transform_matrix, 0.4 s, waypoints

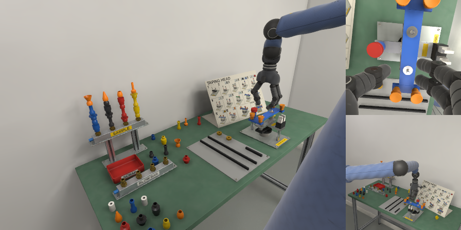R 761 -514 1053, 1 1 -100, -97 -26 -1, 41, tips 0 -33 176, 15 31 178, -15 31 178. Base. Camera 41 272 1495, 84 -32 -44, -39 -92 -7
matrix: 0.256 -0.967 0.006 0.761 -0.967 -0.256 0.006 -0.514 -0.004 -0.007 -1.000 1.053; gripper: 0.041; thumb: 0.000 -0.033 0.176; index: 0.015 0.031 0.178; middle: -0.015 0.031 0.178
base: 0.000 0.000 0.000

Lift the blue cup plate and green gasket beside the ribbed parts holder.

matrix: 0.231 -0.973 0.008 0.755 -0.973 -0.231 -0.001 -0.538 0.003 -0.008 -1.000 1.004; index: 0.015 0.032 0.178
